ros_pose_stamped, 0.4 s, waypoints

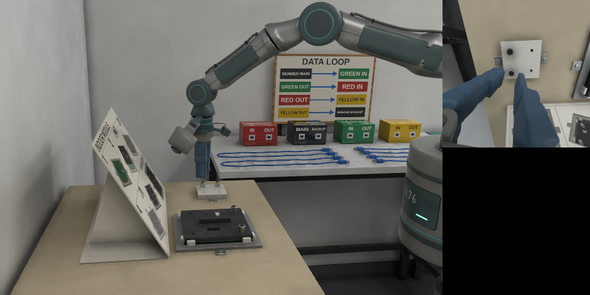R 665 -335 64, 0 0 -100, 35 94 0, 24. Base. Camera 822 932 498, -16 -95 -27, -99 16 2
pose: {position: {x: 0.6655, y: -0.3350, z: 0.0642}, orientation: {x: 0.178, y: 0.984, z: 0.001, w: 0.001}}
gripper: {position: 0.0237}
base: {forward: 0.0000, left: 0.0000, turn_left: 0.000}

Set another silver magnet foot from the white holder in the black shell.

pose: {position: {x: 0.6639, y: -0.3394, z: 0.0277}, orientation: {x: 0.178, y: 0.984, z: 0.002, w: 0.000}}
base: {forward: 0.0002, left: -0.0002, turn_left: 0.000}
